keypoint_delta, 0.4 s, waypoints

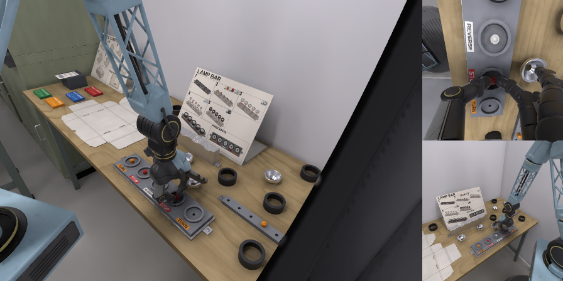R -92 592 528, 8 99 9, 67 -12 73, 8, tips 0 -15 173, 30 95 176, 0 16 178, -30 105 172. Camera 1487, 2 58 82, 100 -4 0

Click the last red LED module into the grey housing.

R503496503499498499489502489t500516494m500469485r500503498
